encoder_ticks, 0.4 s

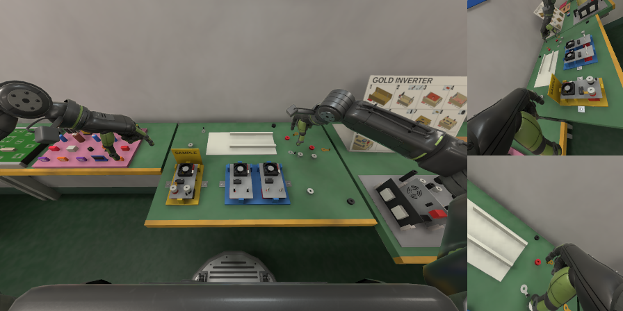R joints 78 54 -78 102 56 -69 51, 557 -247 79, 0 0 -100, 100 1 0, 49, tips 15 4 123, 15 93 125, 6 44 74, -10 40 66, -22 39 60. L joints 81 80 -71 111 108 -66 -26, 419 303 147, 0 0 -100, -58 82 0, 59, tips 15 4 124, 15 -97 125, 7 -44 74, -10 -40 66, -21 -39 59. Torso joints 340. Base. Head 0 50. Camera 98 0 500, 64 0 -77, 0 -100 0
2940,2662,1160,3209,2686,1263,2631,49,15,4,123,15,93,125,6,44,74,-10,40,66,-22,39,60,2971,2961,1243,3315,3274,1293,1758,59,15,4,124,15,-97,125,7,-44,74,-10,-40,66,-21,-39,59,340,0,0,2048,2047,2617

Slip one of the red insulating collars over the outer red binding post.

2917,2569,1131,3010,2681,1363,2559,24,16,22,106,16,73,108,6,44,74,-10,40,66,-21,39,60,2971,2963,1243,3317,3274,1294,1758,59,15,4,124,15,-97,125,7,-44,74,-10,-40,66,-21,-39,59,340,0,0,2048,2047,2617
